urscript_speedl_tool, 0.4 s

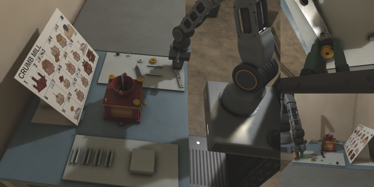R 192 757 821, 0 100 0, -99 0 12, 24. Base. Camera 782, 1 77 64, 100 -2 0

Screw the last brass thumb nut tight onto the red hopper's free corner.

speedl(in_tool([0.049, 0.041, -0.120, 0.00, 0.00, 0.23]), a=5)
rq_move(255)
set_base([0.000, 0.000, 0.000])
